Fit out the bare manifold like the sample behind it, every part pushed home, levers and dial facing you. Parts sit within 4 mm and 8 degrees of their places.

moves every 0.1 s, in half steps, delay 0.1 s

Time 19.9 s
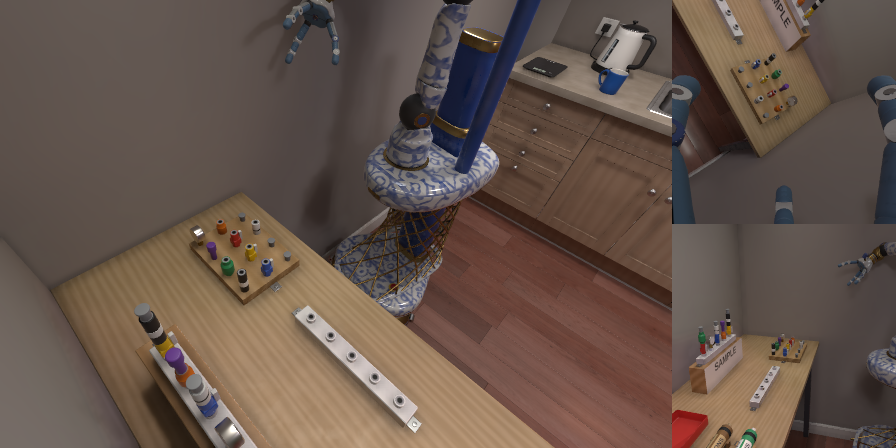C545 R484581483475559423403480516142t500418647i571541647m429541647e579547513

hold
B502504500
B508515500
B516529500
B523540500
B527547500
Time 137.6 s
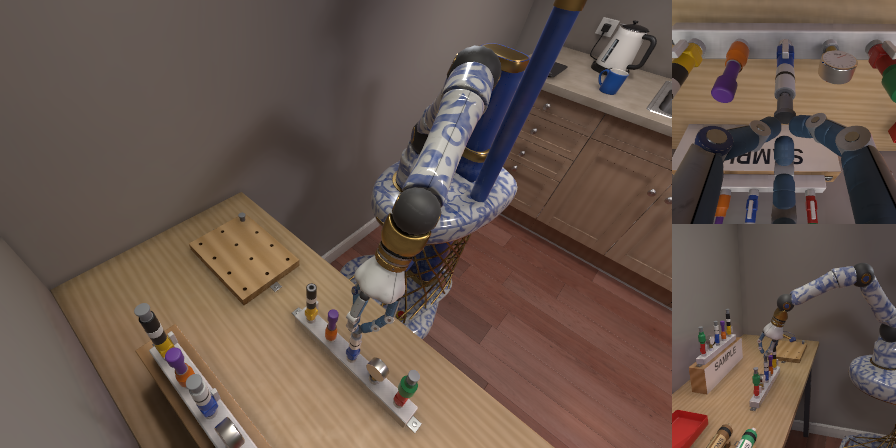C545 R521652335474593474532483407006t500490646i511506646m491506646e570565421

R499518502t500504500i496498500m504497500
R501522503t500504500m504497500
R501526503t500503501i497497501m504497500
R502528501
R500522500i497496500
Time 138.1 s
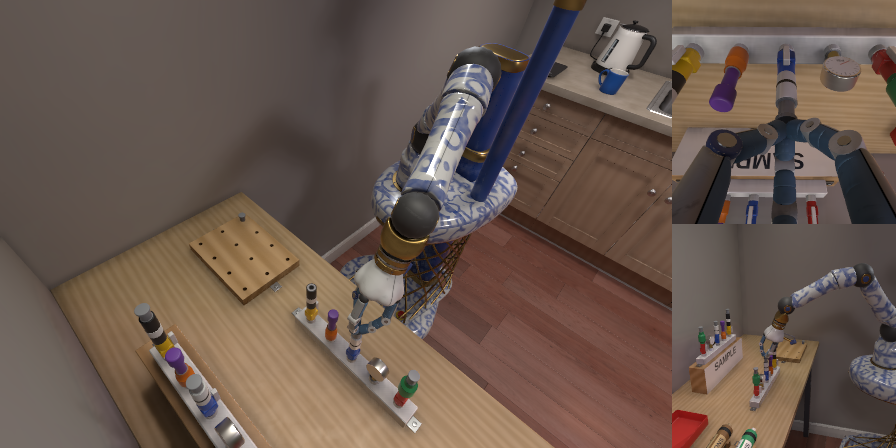C545 R521654336473593473532482407000t500496646i506506647m493506649e570565421

Rt500506497i492492495m513491492
R499522497t500514491i482486486m523485483
Rt500520486i475482478m530481474
R499518497t500519487i476483479m529482475
R499502497t500509493i486488487m519488484
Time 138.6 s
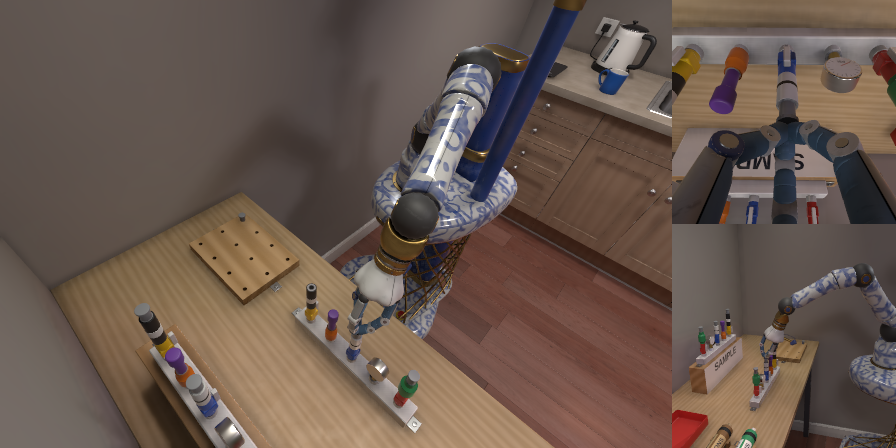C545 R521655336473593473532482407000t500497645i504507646m494505648e570565421

R498486499t500489500i505499497m498500495
R495464504t500478502i519507501m483509499
R489450517t500477502i520509502m482511500
R471454538m484510502
R455468559e492472540
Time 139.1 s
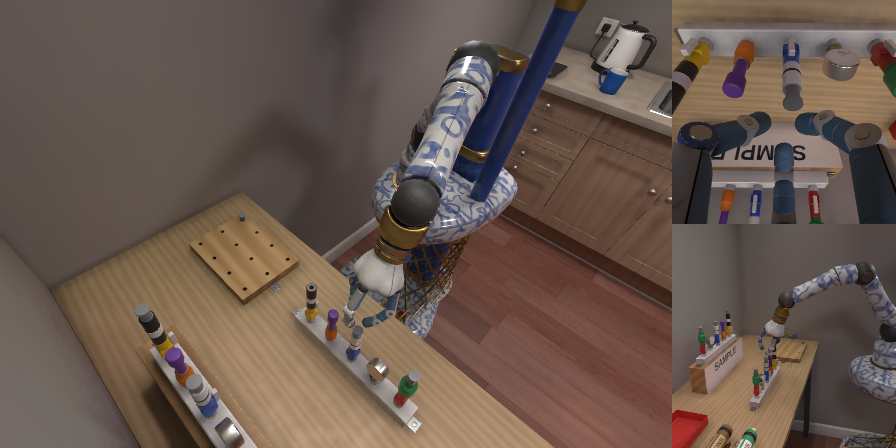C545 R519646339474593474532483407035t500474647i522512647m478513646e569562426

R441492576i503502500
R435516584
R431528591500502500500
R431528591
R432526589
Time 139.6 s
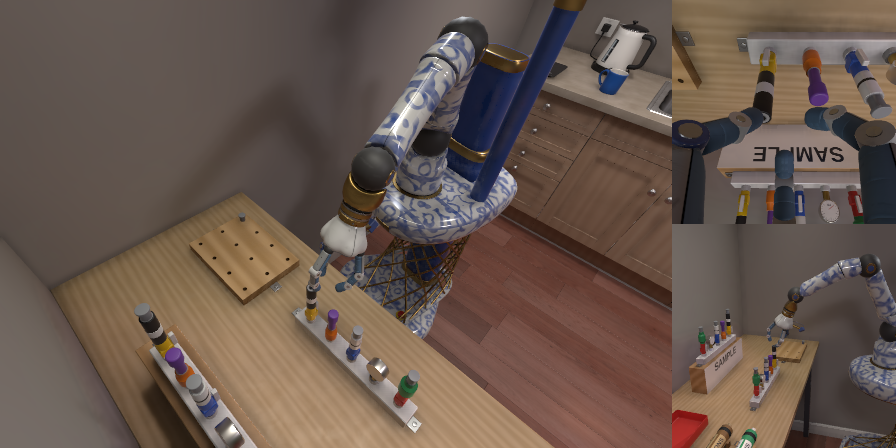C545 R502649361474593473531482407041t500471647i525514647m475515647e563556437

R432526589
R431528591501500503500
R432528589
R432526589499500502500
R430526588
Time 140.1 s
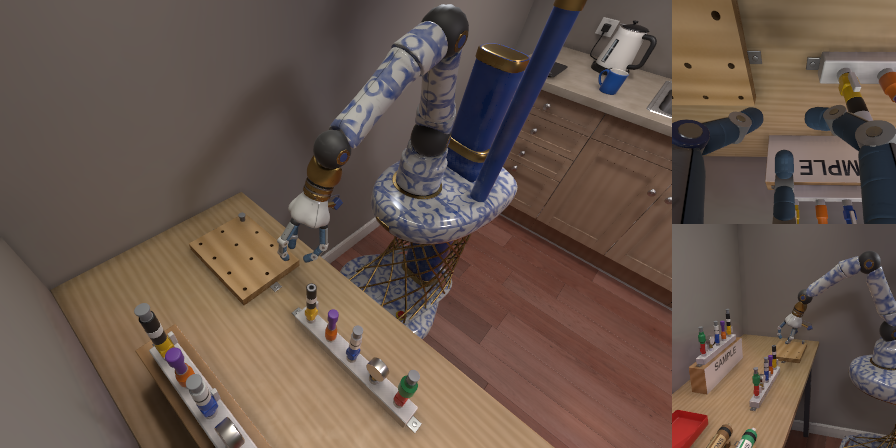C545 R484656385473592473532482407041t500471647i525514647m475515647e554554445

R431528591
R431528591
R431526591e456510521
R432526589499502502500
R432528589
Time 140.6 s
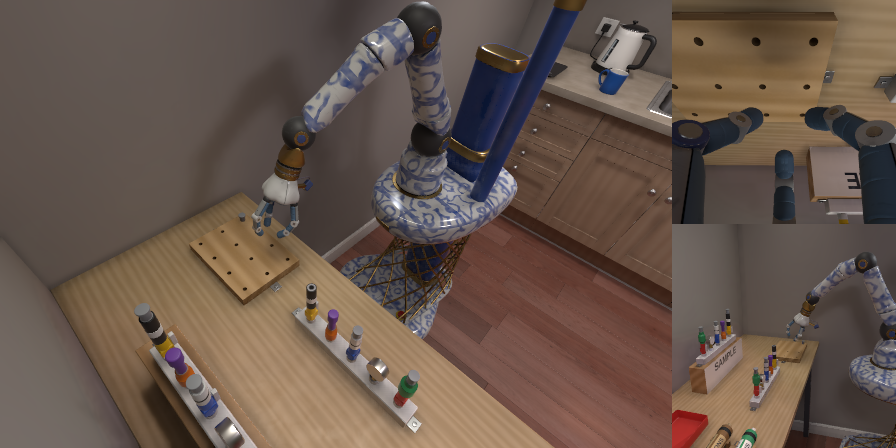C545 R466664409473592472531481407041t500471647i525514647m475515647e543556452

R431528591
R431528591
R433528587
R437528581
R445532569
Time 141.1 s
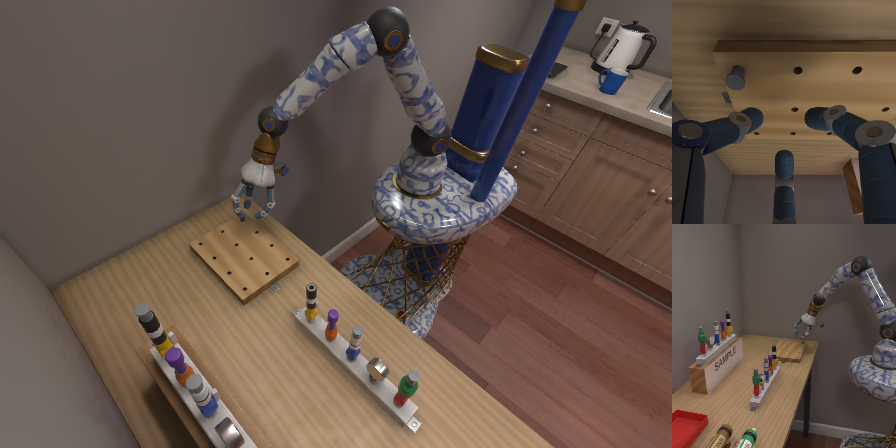C545 R448671432473592472531481407041t500471647i525514647m475515647e528562461

R464534546
R483532522501500503500
R495518507
hold
hold
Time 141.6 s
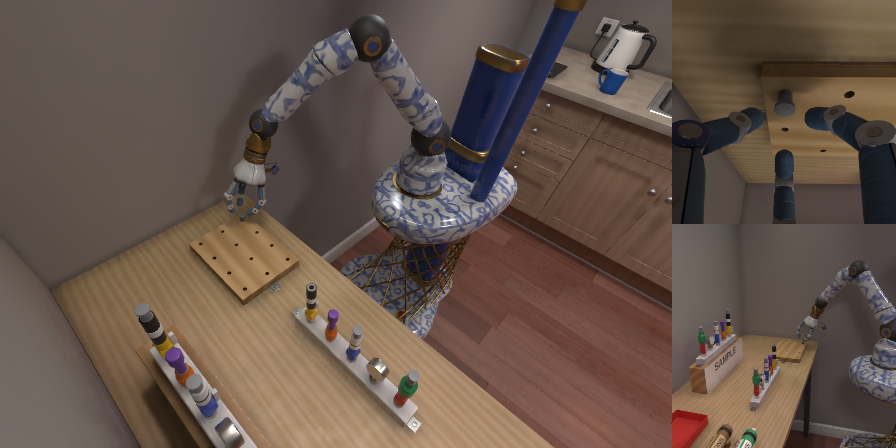C545 R443677438472592472531481407041t500471647i525514647m475515647e522566464

hold
hold
R500512500t500503500i498499500m502498500
R500524500t500506500i496498500m504497500e489510495
R500528500m504497500
R501526498t500505500i496498500m504498500
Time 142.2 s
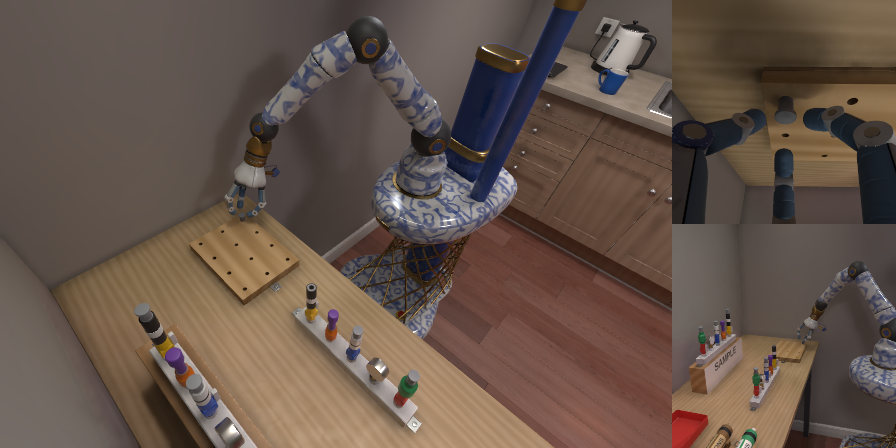C545 R443681438472592472531481407033t500476647i522513647m478512647e520568464

R500522500t500505500i496497500m505498500
R500516500t500505500i496497500m505498500
R500508500t500505500i496497500m504497500
Rt500505500i495498500m504497500
Rt500505500i495498500m504497500
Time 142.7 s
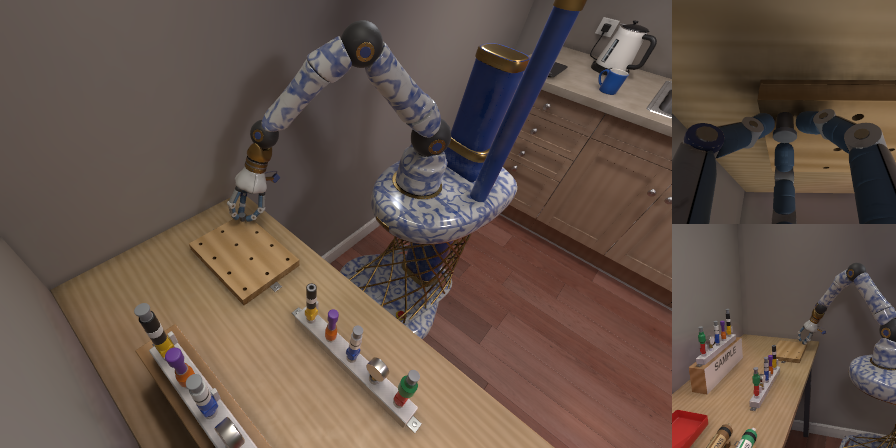C545 R443685438472592472531481407020t500483647i517509647m484509647e518570464

Rt500505500i495498500m505497500
Rt500501500i498499500m501500500
Rt500506496i492495495m509495495
R500496500t500513493i484490490m517490490
R500478500t500517490i478487486m522487485
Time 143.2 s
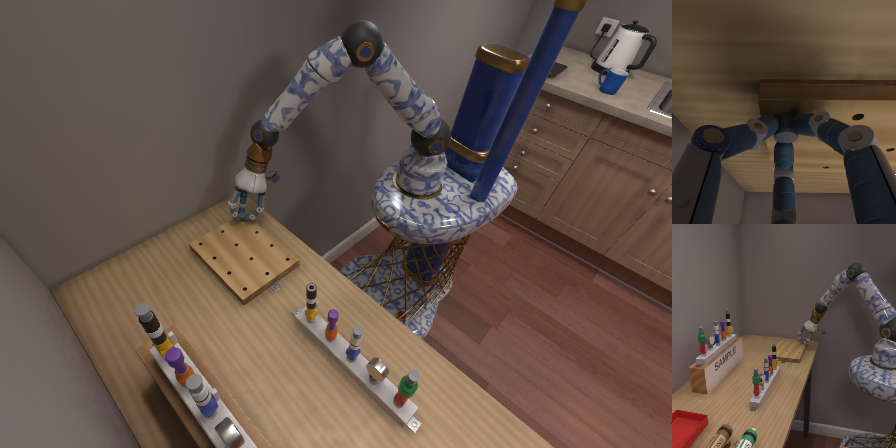C545 R443685438472592472531481407014t500487646i514508646m486508646e518569464

R502456497i480489487
R511436488
R520428475t500515492
R535438449
R549452429500498500500
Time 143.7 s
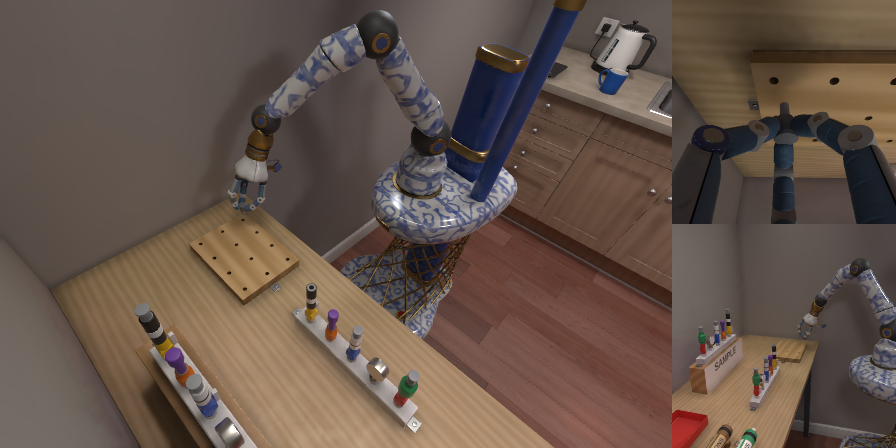C545 R446671434472592472531481407012t500488645i513507646m487507646e526564462

R556460417
R558462416499496497500
R558462416
R558464416501496498500
R558462416500494500500
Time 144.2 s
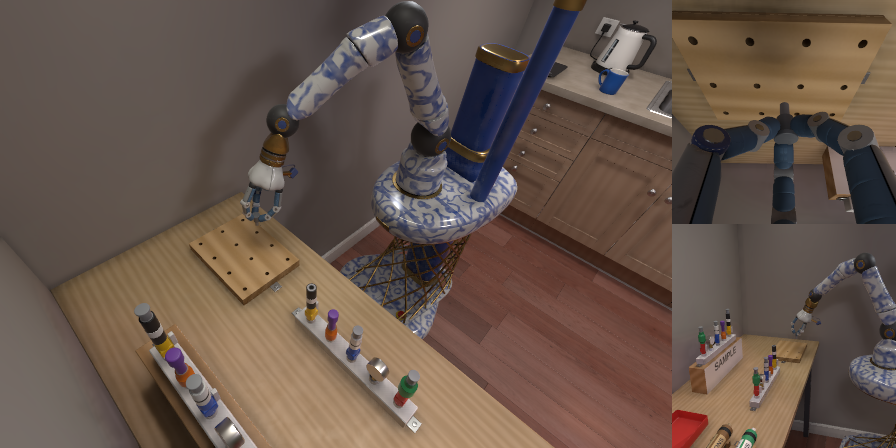C545 R461660413473592471533481408012t500488645i513507646m487507646e539557455

R558462416500494500500e544488474
R558462416501494498500
R559462414
R558462416501496498500
R556462417500494500500
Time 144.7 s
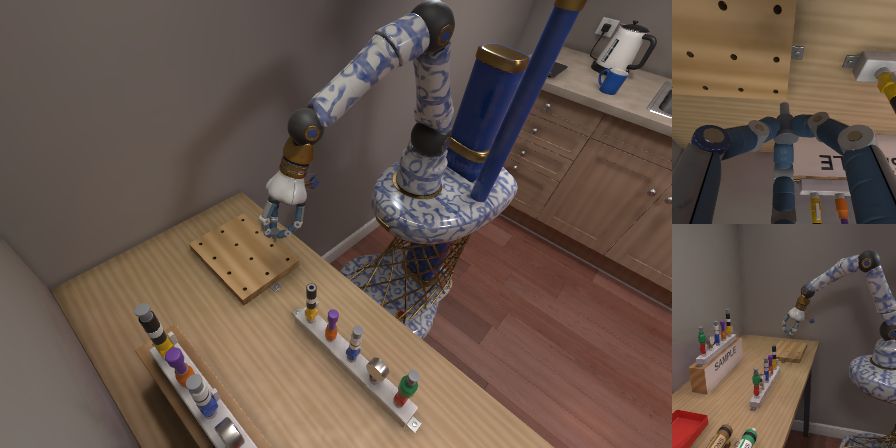C545 R477649388474592471537482409012t500488645i513507646m487507646e552553448

R558462416
R558462416498496499500
R556462417i480490487
R554468421
R547488431500498500500
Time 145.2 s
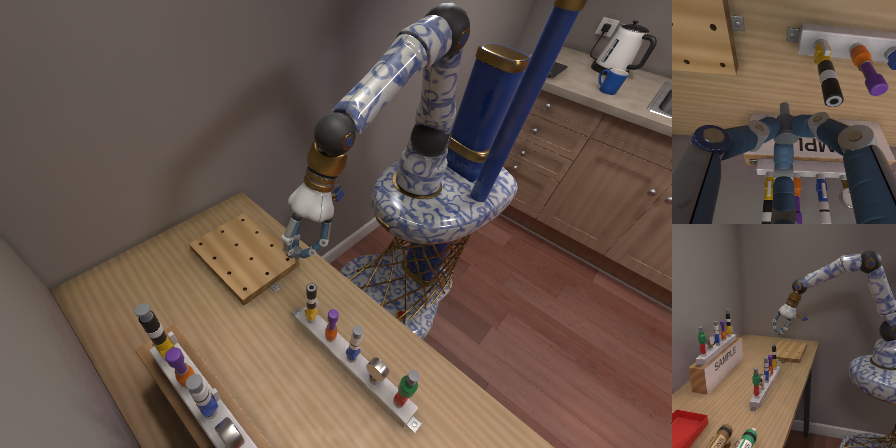C545 R492640366476592470540482410012t500488645i513508646m487507646e558554443

R538510444
R524524465
R511528483
R503518495
hold
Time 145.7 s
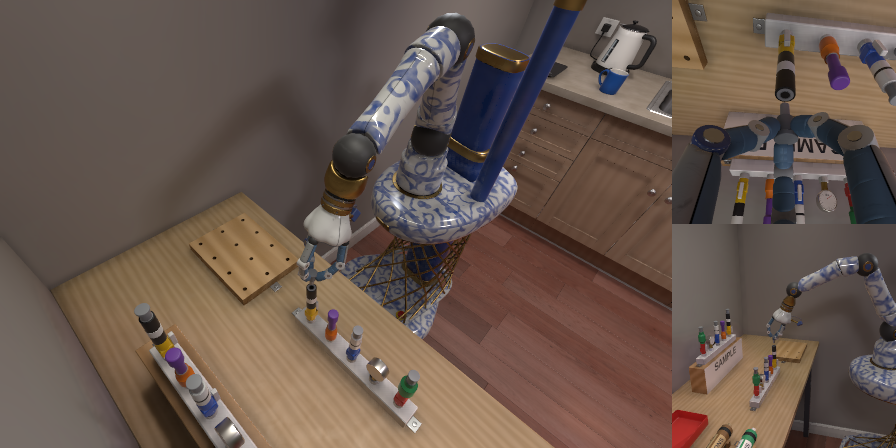C545 R498644358476592470541482410012t500488645i513508646m487507646e559556437

hold
hold
R498506503495498497500
R497512505492500497500
R497514505494500498500
R502514501t500514493m522489486
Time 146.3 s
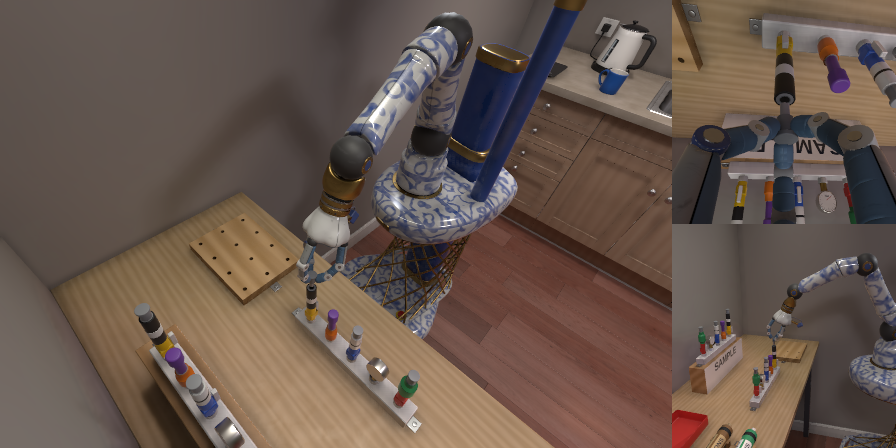C545 R497646358477592467541478411012t500488645i513508646m487507646e557556438

R500518500498500499500
R500520500
R499514502
hold
R500508500
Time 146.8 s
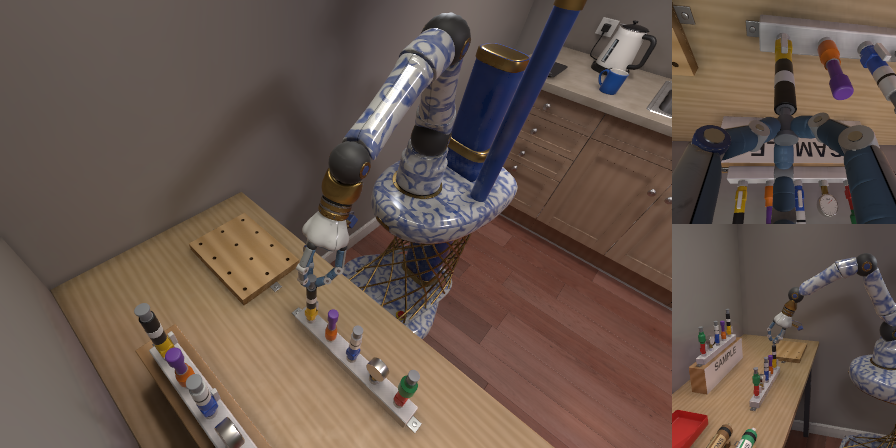C545 R498650358477591466541477412012t500488646i513508645m487507646e557556438

hold
Rt500510495i485492492m517491490
R500500500t500504498i495497497m506497497
R500498500t500499500i501500500m499500500
Rt500499500i501501500m499501500
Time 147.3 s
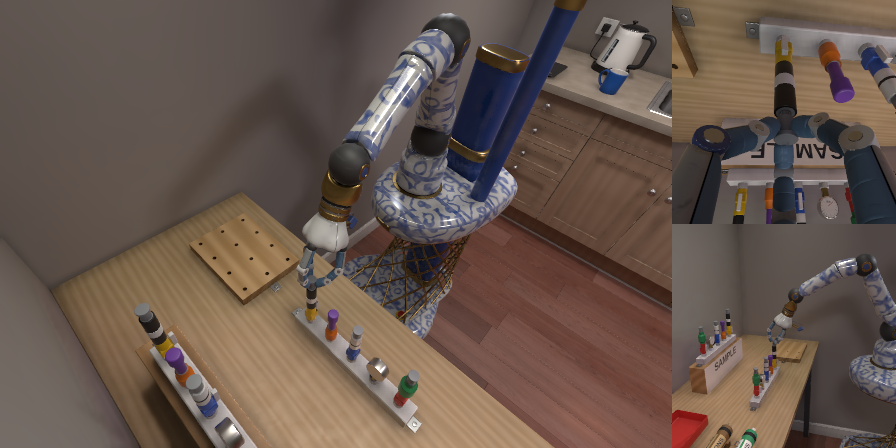C545 R498650358478591466541477411013t500487646i514508646m486508646e557556438

R500492500t500498500i501501500m499501500
R501470498t500498500i501501500m499501500
R501450498t500493500i504503500m496503500
R502460501t500489500i508505500m493504500
R500484500t500491500i506503500
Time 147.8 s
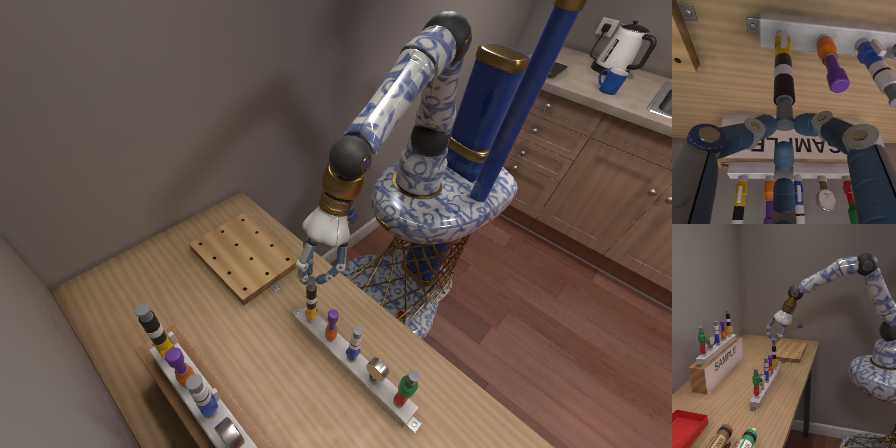C545 R498644358478591466541477412020t500483646i516510646m484509647e558555439

hold
hold
R500500500502502501500t500502500i499499500m503498500
R500500500502506501500t500504501i497498501m504498500
R500502500503506499500m504498500
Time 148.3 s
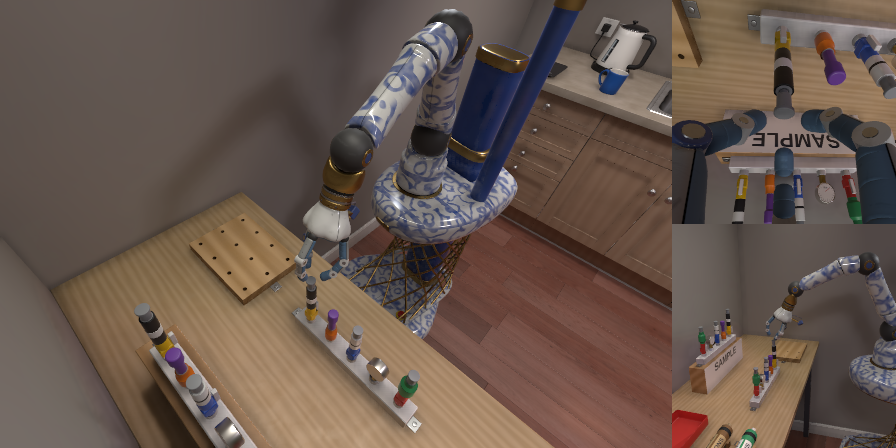C545 R498643358477592467540478411033t500475646i521512646m479512647e558555439

R500502500503506499500t500504500i497498500m504497500
R500502500504506501500t500506500i495497500m504497500
R501502498504506501500t500506500i495497500m504497500
R501502498503506499500t500505500m505498500e511504488
R500502500503506499500t500506500i495497500m505498500e510504490
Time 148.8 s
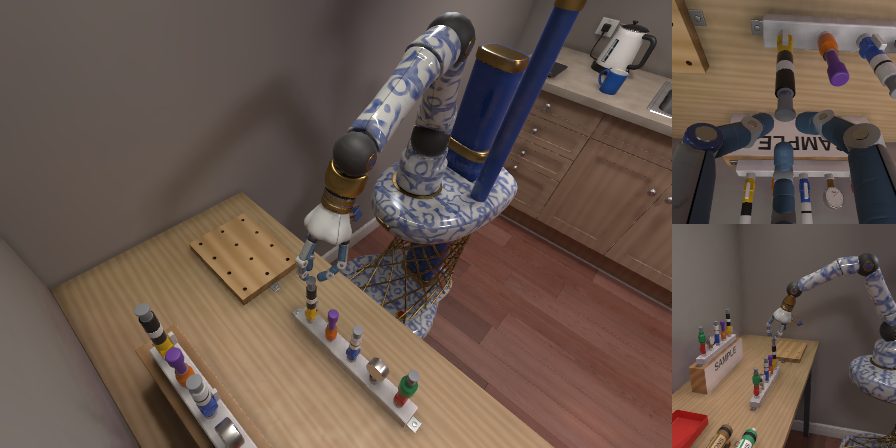C545 R498643358475593471535481408019t500483647i516509647m485508647e560556437

R500502500502506501500t500506500i495497500m505498500
R499502502502504501500t500505500i495497500m505497500
R500502500502502501500t500506500i495497500m505497500
R500502500t500506500i495497500m505497500
R500508500t500506500i495497500m505497500
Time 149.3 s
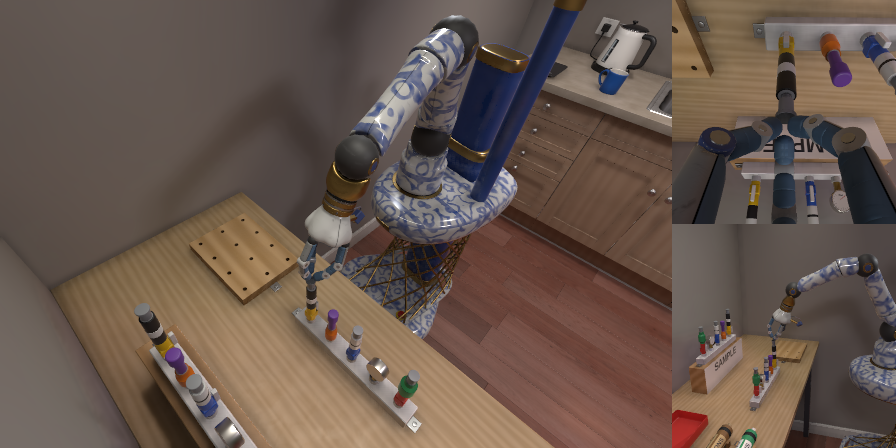C545 R498644358474593474531483407003t500491647i509505647m492505647e560557436

R500514500t500502499i496498499m503498499
R502518501t500505497i494496496m506496496
R502524501t500509495i490494493m511493493
R500528500t500516491i481488487m520488486
R500530500501500498500t500522487i474483479m528483478
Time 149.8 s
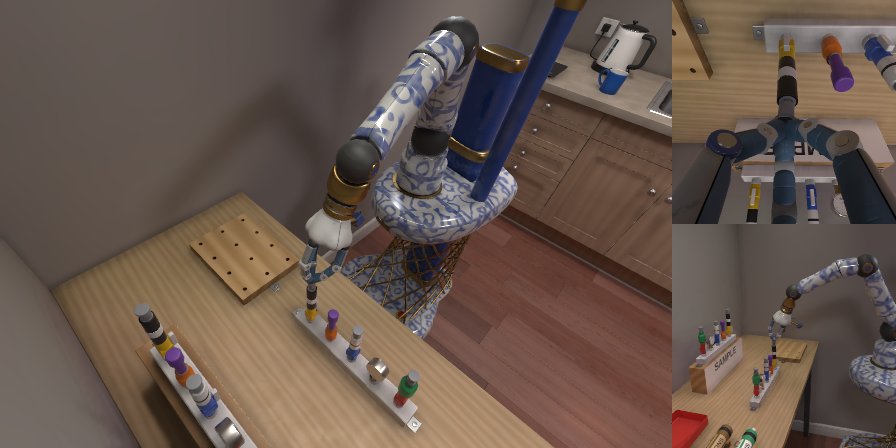C545 R498646358473593473531482407000t500495646i506505646m493505647e560557435

R501528498
hold
hold
R499504497t500513491i480485484m522485482
R499488497t500489501i503498498m499499496
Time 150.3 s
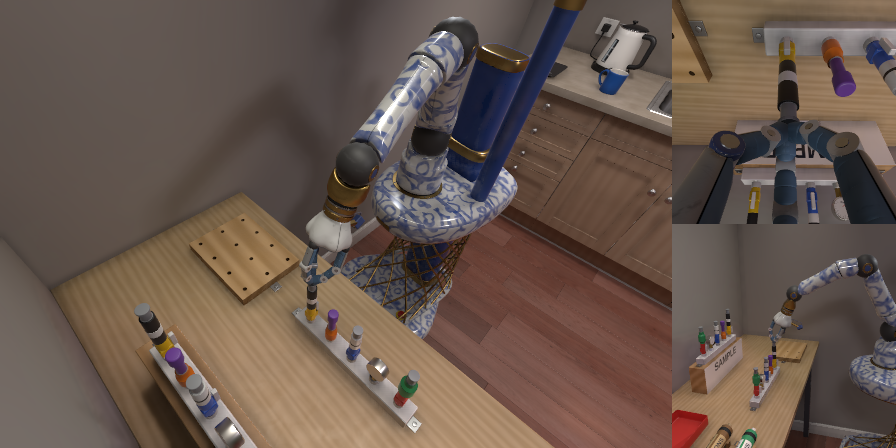C545 R498647359474593474531482407000t500497645i505506646m494505647e560557435

R500470500t500465503i531515502m471515501
R505456506t500455501i539521501m462522500
R515450517i537521501m464521501
R526450530t500479498
R543458547i509505499
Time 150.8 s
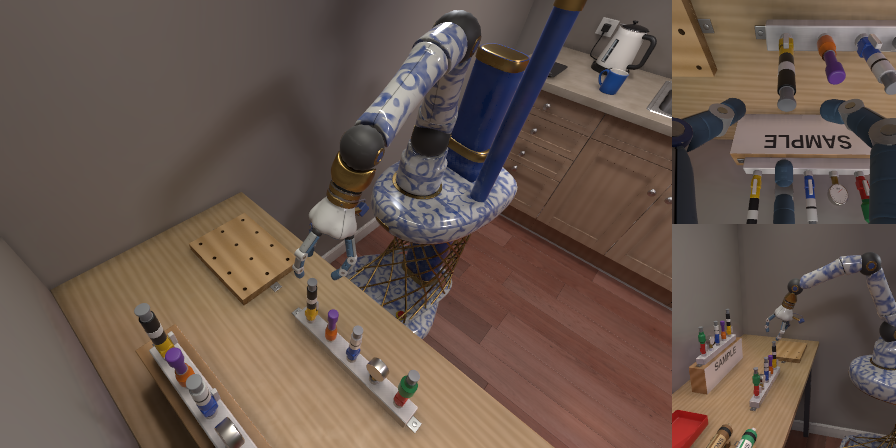C545 R501637362474593474531482407082t500451647i543525647m457525647e563553442

R555470557
R555482557
R548490550t500499500
R532496534
R518498520
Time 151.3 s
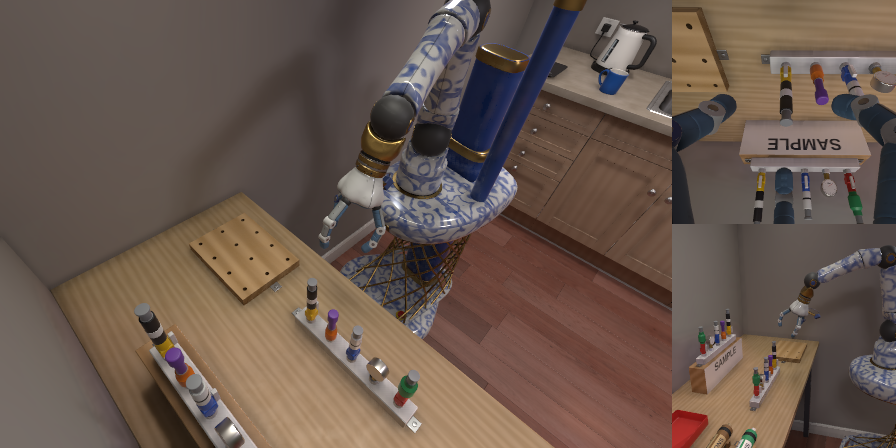C545 R514632375473593473531482407089t500447646i545526647m454526646e570548458

R507500507
hold
hold
hold
hold
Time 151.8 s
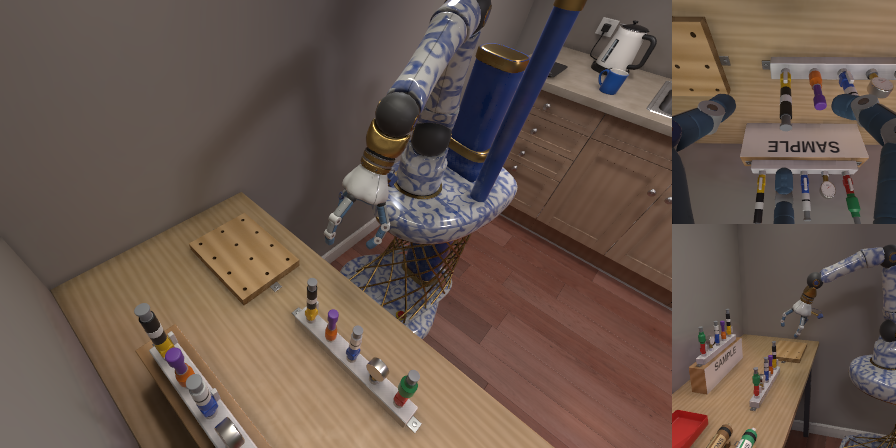C545 R514632375474593474531482407089t500447646i545526647m454526646e570548459

hold
hold
hold
hold
hold
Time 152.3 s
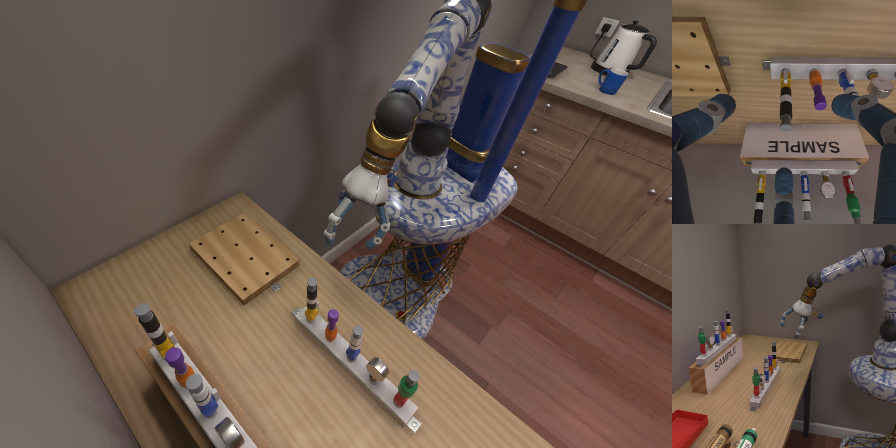C545 R514632375474593474531482407089t500447646i545526647m454526646e570548459

hold
hold
hold
hold
hold
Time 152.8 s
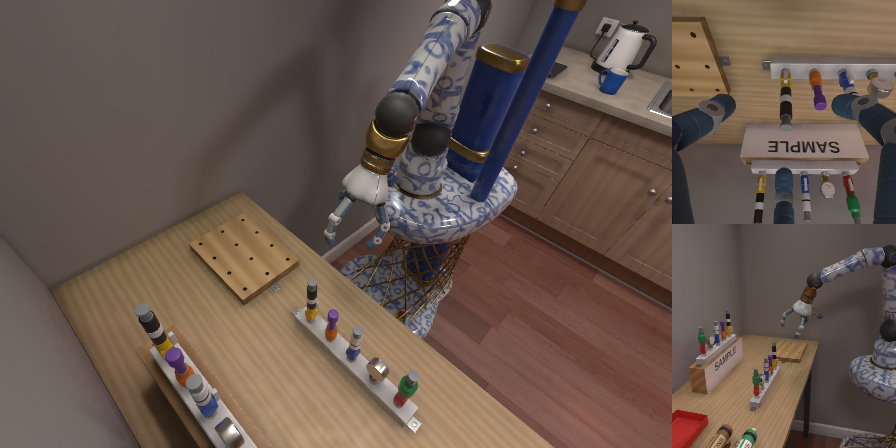C545 R514632375474593474531482407089t500447646i545526647m454526646e570548459

done
